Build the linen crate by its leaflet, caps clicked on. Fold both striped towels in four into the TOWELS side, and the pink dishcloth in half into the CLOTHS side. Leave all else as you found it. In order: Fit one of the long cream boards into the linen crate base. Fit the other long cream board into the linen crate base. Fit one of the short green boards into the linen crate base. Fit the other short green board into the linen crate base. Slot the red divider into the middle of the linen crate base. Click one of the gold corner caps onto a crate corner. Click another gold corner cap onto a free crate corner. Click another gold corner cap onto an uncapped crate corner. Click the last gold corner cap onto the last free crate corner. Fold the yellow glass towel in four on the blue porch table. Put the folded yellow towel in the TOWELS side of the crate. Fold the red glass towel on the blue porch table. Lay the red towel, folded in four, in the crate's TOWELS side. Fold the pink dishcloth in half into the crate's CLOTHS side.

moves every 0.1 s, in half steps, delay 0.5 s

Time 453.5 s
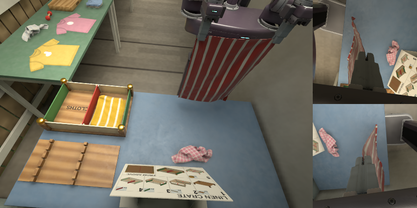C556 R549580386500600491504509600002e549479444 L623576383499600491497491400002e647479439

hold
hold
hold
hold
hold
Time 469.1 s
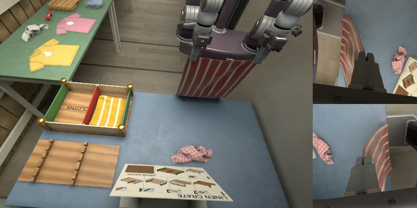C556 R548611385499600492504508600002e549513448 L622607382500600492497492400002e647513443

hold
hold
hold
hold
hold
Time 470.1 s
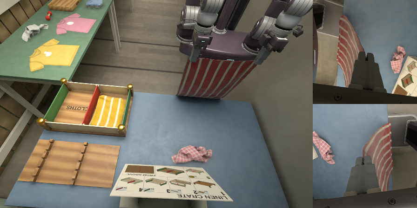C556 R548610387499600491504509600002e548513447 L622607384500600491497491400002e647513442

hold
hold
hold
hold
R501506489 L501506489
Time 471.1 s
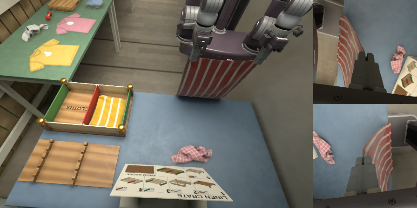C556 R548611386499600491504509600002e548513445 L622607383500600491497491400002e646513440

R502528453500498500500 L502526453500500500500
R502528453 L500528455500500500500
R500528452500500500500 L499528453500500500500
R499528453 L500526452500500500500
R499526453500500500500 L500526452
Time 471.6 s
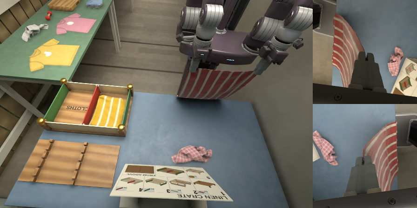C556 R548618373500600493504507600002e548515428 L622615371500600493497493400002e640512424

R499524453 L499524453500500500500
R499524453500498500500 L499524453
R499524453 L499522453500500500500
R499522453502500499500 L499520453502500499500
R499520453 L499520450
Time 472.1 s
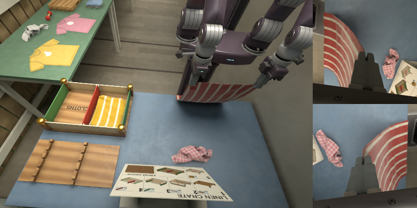C556 R548626359500600495504505600002e548521412 L622623357500600495497495400002e635516407

R499520450501500502500 L499522450501500502500
R499520450501500502500 L497522452501500502500
R499522453 L497520452500500500500
R497522452500500500500 L499520453502500499500
R497520452 L499520453
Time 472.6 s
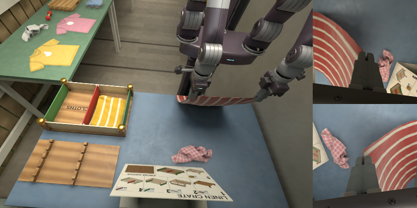C556 R547633345500600497503503600002e548530398 L622630343500600497497497400002e632523392

R497520454502500499500 L499520453500500500500
R498516464 L500516463
R499510477 L500510476500500500500
R501502492 L499502490
hold
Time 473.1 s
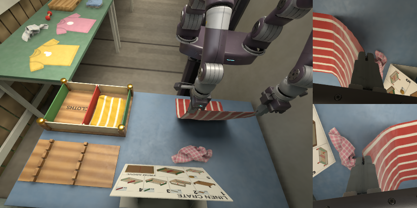C556 R547640331500600499503501600002e547540386 L621636329500600500497500400002e631532379

hold
R500498503
hold
hold
hold
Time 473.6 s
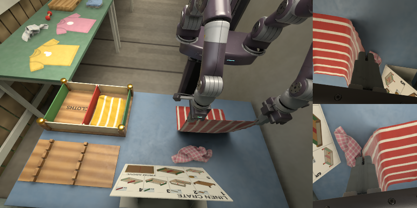C556 R547643325500600500503500600002e547546382 L621639322500600500497500400002e631536374

hold
hold
R500498503501500502500
hold
hold
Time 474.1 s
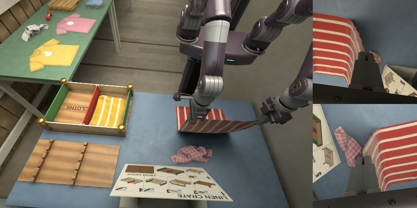C556 R547643325500600500503500600002e547546382 L621639322500600500497500400002e631536374

hold
hold
hold
hold
hold
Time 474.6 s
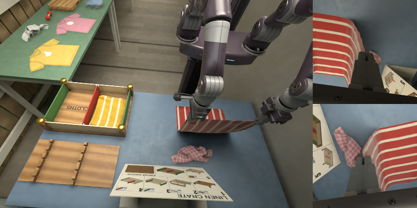C556 R547643325500600500503500600002e547546382 L621639322500600500497500400002e631536374

hold
hold
hold
hold
R500510503 L501510504
R501522504 L500524506
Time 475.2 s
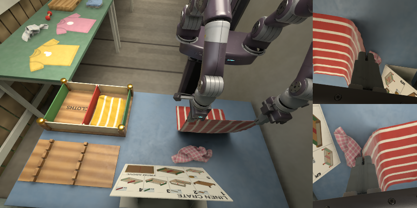C556 R547643325500600500503500600002e547546382 L621639322500600500497500400002e631536374

R501536504 L501536507
R501544507 L502544509
R501546510 L502548511
R502546514 L502546517
R502542520 L501542523
R501540528 L502542530
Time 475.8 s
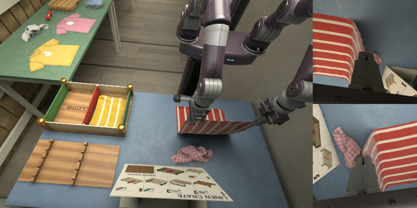C556 R547648325500600500503500600002e547549380 L621644323500600500497500400002e630538373

R501536531 L501538534
R502534533 L502536538
R502532536 L503534537
R503532537 L503534537
R502532536e501506492 L502534538e499508498
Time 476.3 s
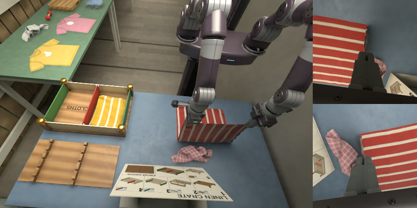C556 R547660329500600500503500600002e547554378 L622657327500600500497500400002e629544369

R502532536 L502536538
R502532536499500498500 L503536537
R502534536 L505536539
R502532536 L502532538
R503532537 L502534538
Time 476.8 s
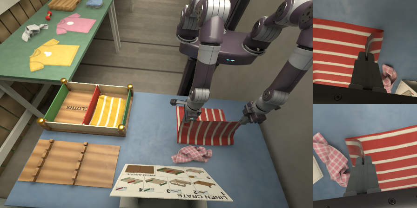C556 R548670338499600500503500600002e548556377 L622668337500600500496500400002e628548368

R502532536 L502534538
R503532537 L502534538
R502532536 L503534540
R503532537 L503534540
R502532538 L503534537
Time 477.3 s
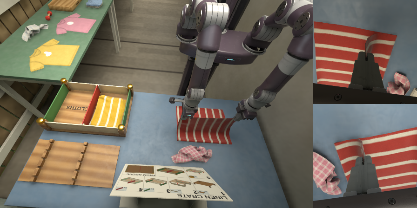C556 R548680347500600500503500600002e548559376 L623678347500600500497500400002e627553366

R500532537 L502534538
R502530536 L502534538
R503532537 L502534538
R502532536 L503532540
R502530536 L503534540
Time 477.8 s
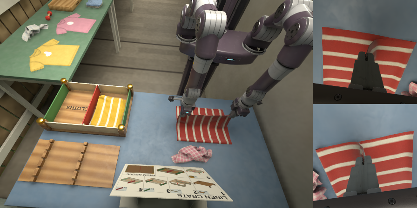C556 R549690357500600500503500600002e548565375 L624688358500600500497500400002e625561364

R503530537e501514502 L503534537e489540488
R503530534 L503532537
R502524527 L501524528
R502516520 L500516521
R499506511 L501508513
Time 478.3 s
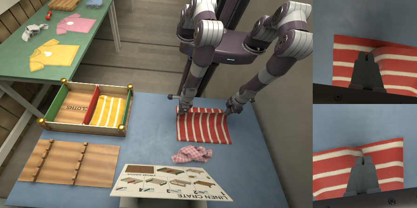C556 R549699367500600500503500600002e549573374 L624698368500600500497500400002e622572363

hold
R501498502
hold
hold
hold
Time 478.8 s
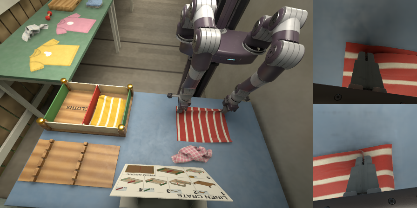C556 R550705373500600500503500600002e549578374 L624705375500600500497500400002e620579362

hold
hold
R500498503
hold
R500498503
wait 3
R501502507 L501502507
R501504513 L502504511
R499508517 L503508516
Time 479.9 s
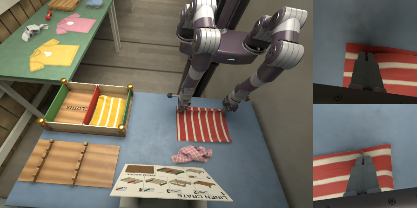C556 R550705373500600500503500600002e549578374 L624705375500600500497500400002e620579362

R499510520 L504510520
R499512520 L504512520
R500514518 L503514519
R501512513 L502512514
R499508508 L501508510
R500504506
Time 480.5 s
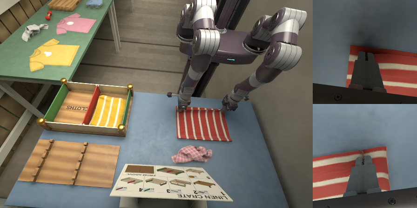C556 R550706376500600500503500600002e549580374 L625707378500600500497500400002e620582362

hold
L501498502
hold
R500500503500500500520 L501498502500500500520
hold
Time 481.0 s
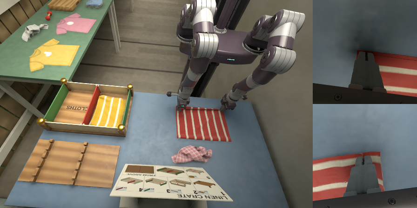C556 R550709379500600500503500600002e550583374 L625710381500600500497500400002e619586363

hold
hold
hold
hold
hold
hold
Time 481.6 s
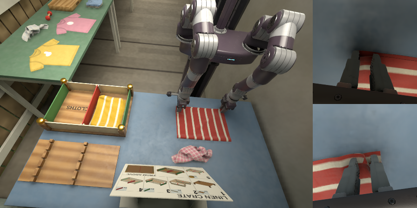C556 R550709379500600500503500600022e550583374 L626710381500600500497500400022e619585363

R499500508 L501498507
R499498517 L502498514
R498498525 L502496520
R496498532 L503492524
R496498532 L503486521
R497496530 L502480514
R498488528 L499476508
R497478521 L497476503
R498474513 L494476500
R497470503 L493476498
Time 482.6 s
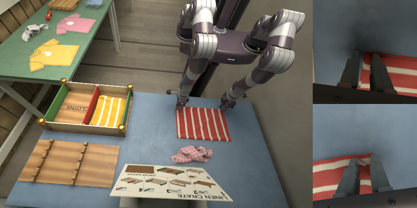C556 R549709385500600500503500600022e549584375 L626708385500600500497500400022e618585364

R496468495 L493476495
R498470491 L495476497
R499470490 L493476495
R499470493 L493476495
R498470491 L495476497
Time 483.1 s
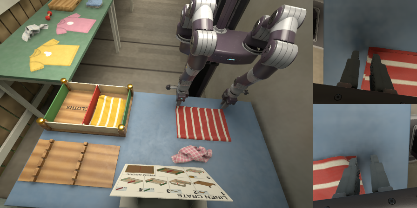C556 R548705390500600499503501600022e548579376 L625702386500600500497500400022e617578365

R498472491 L495476497
R499476493 L495480497
R499482496 L496488498
L498494501
hold
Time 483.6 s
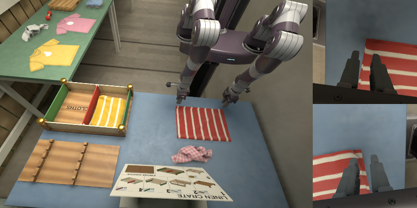C556 R548696388500600500503500600022e547570378 L623696384500600500497500400022e616571367

hold
hold
hold
hold
hold
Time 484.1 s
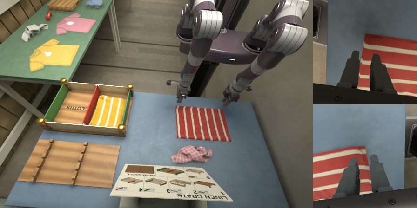C556 R547692386500600500503500600022e547566379 L622692384500600500497500400022e615567368

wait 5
Re497498508 Le520488547
Re497496524 Le543482601
hold
Re497496542 Le526498563
Re498496547
R500498500
Re498496549
R506498500500502500512 L502500496500502500512
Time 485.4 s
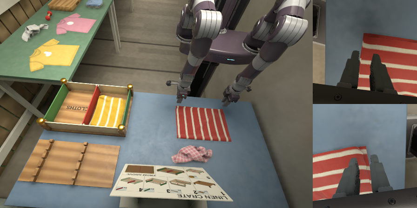C556 R547692386500600500503500600022e547566380 L622692383500600499497499400022e621565381

R521498497500508500500 L508498485500508500500e511502498
R539498493502516499500 L515498471502516499500e518502490
R556498488502524499500 L520498456502524499500e516502467
R568500483502528499500 L519500446500528500500
R569500482502528499500 L521502442500528500500
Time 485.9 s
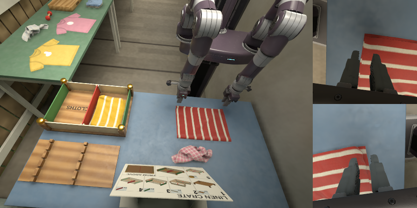C556 R548692386500600500504500600030e547566380 L622692383500600500496500400035e623565386

R568500483502528499500 L522500443502528499500
R568498483502530499500 L521496442502528499500
R566500482502530499500 L519496443500530497500
R566502482502528499500e532504488 L518498442500530497500e515512484
R565504480502530499500 L515500439500528500500
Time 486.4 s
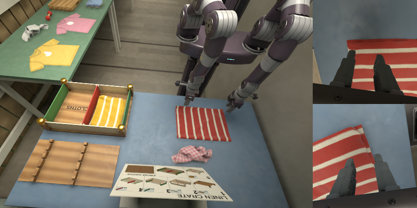C556 R563692382500600501526499597034e563565380 L627692370500600501474501403034e629566379

R567502476500530500500 L511502443500528500500
R565504477502530499500 L508502442502528499500
R564506476503530497500e498530568 L505504439500528497500
R566506472503530497500 L503506439499528498500
R565502474507530499500e495536558 L500504442500530500500
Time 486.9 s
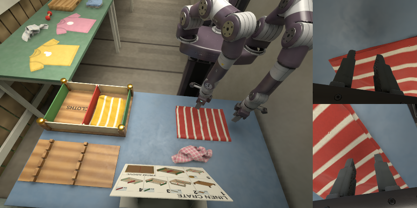C556 R582692376502600503551497586034e578566379 L633692353502600503448503414034e634568373

R561500473511526501500 L499502445500526500500
R547502478514520504500e484540549 L500504460502520499500
R532498482514514507500 L499498472499512498500
R512490484 L498502491
Re476516542
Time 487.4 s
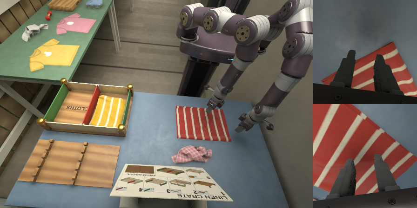C556 R600694370506600498573497568034e590568381 L635694336503600503427504432034e635574366

Re475522538 L498498504
Re475520538
Re475520538
Re475520538
R499500498
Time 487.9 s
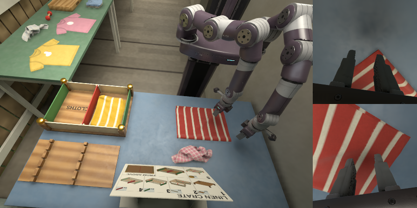C556 R607694367504600505580494560034e592571382 L635695329504600503420505440034e635578364

R499500496 L497498503500502500500
R500498497
Re475520538
Re475520538
Re475520538
Re497506508
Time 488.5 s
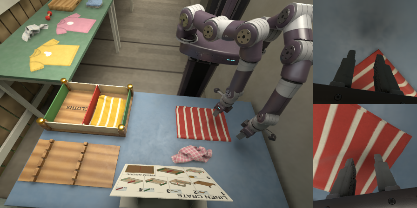C556 R607695366504600505580494560034e592572382 L635694329504600503420505440034e635577364

Re497506508
R498498501500500500500
B500500495
B500499484
B500499471
B501498459
B501497449
B501497440
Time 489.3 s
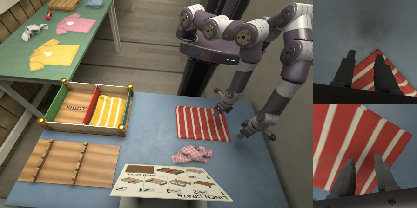C556 R607694366504600505580494560034e591572382 L634694329504600503420505441034e634577363

B501497433
B501497430
B501496427
B501496426
B501497429
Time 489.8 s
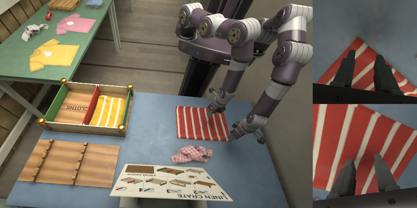C556 R593694365505600504588494547034e578572384 L615695325505600503412505453034e617578358

B501497435
B501497442
B500498451
B500498462
B500499474
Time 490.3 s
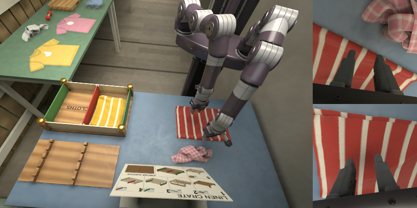C556 R567694370506600502597494521034e558572392 L577694325505600501402505479034e589577356

B500500487
hold
hold
hold
hold
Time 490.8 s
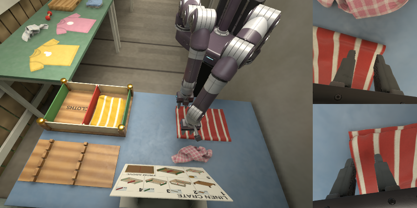C556 R551694377506600501600494502034e547572399 L552694332505600500400505498034e571577359

hold
R498506504 L497506505
R497516505498502501500 L494516505500502500500
R497526508498504501500 L490524506
R495532510498506501500 L488530508500504500500
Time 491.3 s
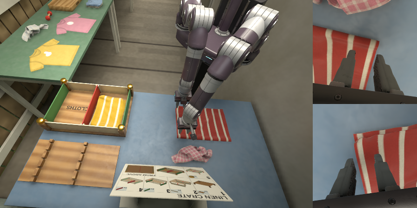C556 R550694377506600501600494501034e547572400 L550694332505600500400505500034e571577359

R494536511498506501500 L488534508
R494532508 L490532506498502501500
R497526505499502498500 L494526505
R501516504 L498516504
R501508502 L500506503
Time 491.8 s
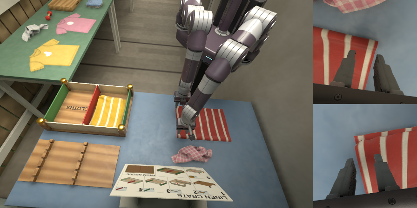C556 R549699378505600501600495499034e546577399 L549699333506600500400506501034e569583359

R501500502498500501500
hold
R500498503
hold
hold
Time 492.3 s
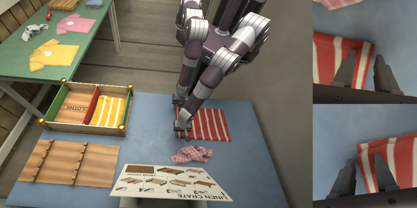C556 R548706379506600500600494496034e545583398 L547707334505600500400505502034e567589359

R501498504
R502498509
R501498510
R500498506
hold
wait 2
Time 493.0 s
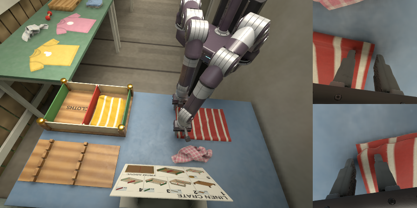C556 R548707380505600500600495496034e546582398 L547707334505600500400505502034e567589359

R500502503 L500502503
R501506502 L500508503
R500510500 L498508501
R498510501 L498508501
R500508503 L501508502
R501508502 L501508502
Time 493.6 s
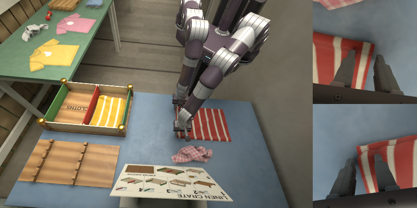C556 R548707380505600500600495496034e546583398 L547707334505600500400505502034e567589359

R500510500 L500508503
R500510500 L500508503
R500508503 L500508503
R500498503 L500496503
hold
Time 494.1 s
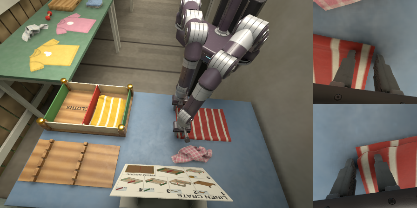C556 R548710380505600500600495496034e546585397 L547710333505600500400505502034e567592359

hold
hold
hold
hold
R500500503
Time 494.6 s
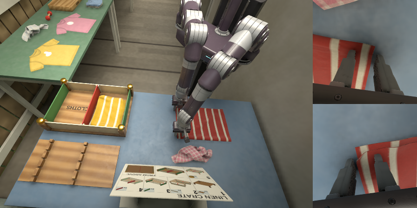C556 R548710380505600500600495496034e546586397 L547711334505600500400505502034e567593359

R500502503 L501502502
L501504502
R500504503 L500504503
hold
hold
R501504504500500500466 L501504502500502500466
